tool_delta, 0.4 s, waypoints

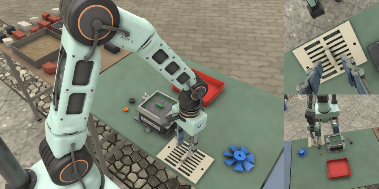R 110 737 521, 0 100 0, -58 0 81, 44. Base. Camera 812, -4 68 73, 100 6 0

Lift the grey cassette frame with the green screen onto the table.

R486562418500500551567 B500500500
